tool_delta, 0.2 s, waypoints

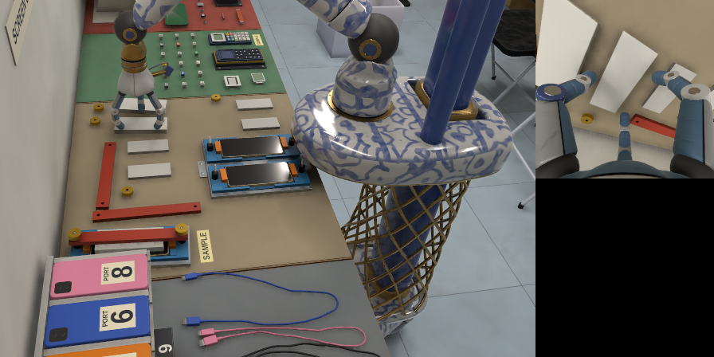R -273 853 1182, 0 100 0, 9 0 -100, 86, tips 0 -52 147, 44 25 147, -44 26 147. Base. Camera 892, 4 66 75, 100 -7 0

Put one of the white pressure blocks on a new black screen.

R501501501500500500501t500500500i500500500m500500500 B500500500
